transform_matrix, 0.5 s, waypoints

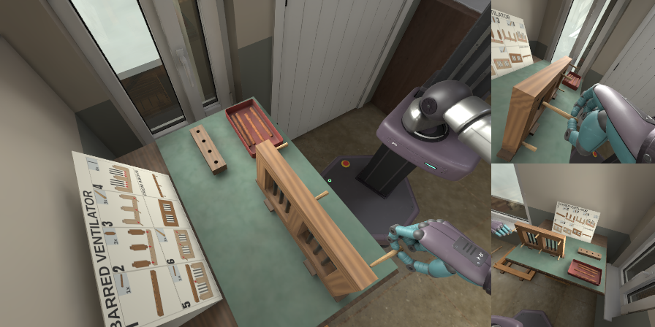R 552 102 200, 15 -38 -91, -24 -91 34, 0, tips 18 35 106, 19 54 108, 7 44 65, -10 42 57, -22 41 52. Base. Camera 812 0 707, -33 -42 -85, -72 69 -6
matrix: 0.960 -0.238 0.149 0.552 -0.166 -0.908 -0.384 0.102 0.227 0.344 -0.911 0.200; gripper: 0.000; thumb: 0.018 0.035 0.106; index: 0.019 0.054 0.108; middle: 0.007 0.044 0.065; ring: -0.010 0.042 0.057; little: -0.022 0.041 0.052
base: 0.000 0.000 0.000

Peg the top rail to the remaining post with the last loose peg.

matrix: 0.968 -0.190 0.162 0.563 -0.119 -0.922 -0.368 0.094 0.219 0.337 -0.915 0.199; thumb: 0.018 0.038 0.105; index: 0.019 0.050 0.105; ring: -0.011 0.043 0.057; little: -0.021 0.041 0.052
